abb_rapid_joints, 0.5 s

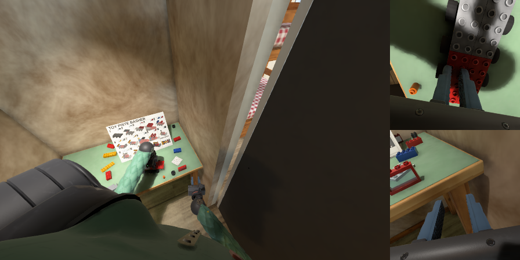R joints 2 12 -64 92 -60 -35 79, 504 210 -7, 82 47 -33, 48 -88 -5, 35. L joints -18 18 19 114 22 -101 109, 440 511 55, 0 0 -100, 89 47 0, 13. Torso joints 901. Base. Head 25 45. Camera 129 38 912, 64 30 -71, 42 -91 0
T_ROB_R: MoveAbsJ [2.4,12.3,-64.2,92.4,-60.0,-34.9,78.9], vmax, fine, tool0;
T_ROB_R: g_MoveTo 34.5;
T_ROB_L: MoveAbsJ [-17.6,17.7,18.6,114.2,22.2,-100.9,108.8], vmax, fine, tool0;
T_ROB_L: g_MoveTo 13.3;
Set_torso [900.6];
Set_base [0.0,0.0,0.0];
Set_head [25.0,45.0];

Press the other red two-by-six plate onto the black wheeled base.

T_ROB_R: MoveAbsJ [2.4,12.3,-64.2,92.4,-60.1,-34.9,78.9], vmax, fine, tool0;
T_ROB_L: MoveAbsJ [-18.1,18.7,20.4,116.7,24.0,-103.6,109.5], vmax, fine, tool0;
T_ROB_L: g_MoveTo 13.6;
Set_base [0.0,-0.1,0.0];
Set_head [24.9,45.0];
